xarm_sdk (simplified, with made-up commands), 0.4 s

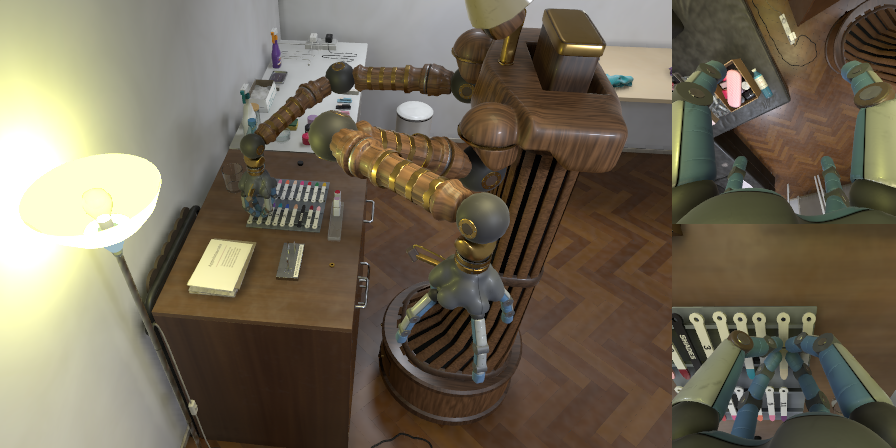R 777 17 875, 0 -1 -100, 72 -69 0, 12, tips 0 -16 177, 15 1 177, 1 16 177, -16 -1 177. L 163 734 1255, 0 0 -100, 34 -94 0, 195, tips 0 110 179, 110 0 179, 0 -110 179, -110 0 179. Base. Camera 311 1361 2062, 10 -74 -67, -99 -14 0
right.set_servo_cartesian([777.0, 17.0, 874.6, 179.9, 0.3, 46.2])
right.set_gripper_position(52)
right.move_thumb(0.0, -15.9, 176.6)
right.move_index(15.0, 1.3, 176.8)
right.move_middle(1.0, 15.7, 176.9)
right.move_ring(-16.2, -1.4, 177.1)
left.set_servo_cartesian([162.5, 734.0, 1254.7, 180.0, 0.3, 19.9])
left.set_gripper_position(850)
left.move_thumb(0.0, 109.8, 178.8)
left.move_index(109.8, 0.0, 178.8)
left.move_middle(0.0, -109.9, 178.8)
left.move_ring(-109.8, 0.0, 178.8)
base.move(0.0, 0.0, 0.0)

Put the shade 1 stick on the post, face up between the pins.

right.set_servo_cartesian([775.4, 19.7, 920.1, 179.9, 0.3, 46.2])
right.set_gripper_position(0)
right.move_thumb(0.0, -14.3, 175.9)
right.move_index(10.3, 0.4, 174.5)
right.move_middle(0.0, 11.2, 174.6)
right.move_ring(-11.4, -0.1, 174.7)
left.set_servo_cartesian([162.5, 733.9, 1254.8, 180.0, 0.2, 19.9])
base.move(-0.1, 0.0, 0.0)
